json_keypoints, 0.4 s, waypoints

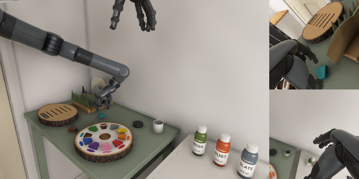R 505 -22 467, 0 0 -100, 100 0 0, 96, tips 17 -13 122, 29 106 123, 6 107 125, -18 107 121. L 535 288 53, -1 0 -100, 100 -9 -1, 24, tips 16 -18 123, 26 -74 125, 6 -44 74, -13 -40 66. Camera 204 -500 453, 53 78 -33, 83 -55 3
{"right": {"points": [505.3, -22.4, 586.6, 447.2, -22.5, 466.6, 563.2, -22.5, 466.6], "thumb": [16.8, -12.6, 122.0], "index": [29.1, 106.0, 123.5], "middle": [5.6, 106.9, 124.6], "ring": [-18.0, 106.8, 121.1]}, "left": {"points": [535.7, 287.9, 172.7, 556.8, 285.8, 52.5, 512.9, 289.8, 52.8], "thumb": [16.2, -18.3, 123.4], "index": [26.0, -74.1, 124.9], "middle": [5.6, -43.6, 74.4], "ring": [-13.1, -39.9, 66.3]}}

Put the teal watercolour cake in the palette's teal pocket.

{"right": {"points": [504.7, -22.3, 586.8, 446.7, -22.4, 466.8, 562.7, -22.3, 466.8]}, "left": {"points": [526.7, 283.0, 143.0, 548.3, 281.2, 22.9, 504.0, 285.3, 23.1], "thumb": [16.8, -19.7, 123.4], "index": [25.8, -72.6, 124.9], "middle": [5.6, -43.6, 74.5], "ring": [-13.2, -39.9, 66.4]}}
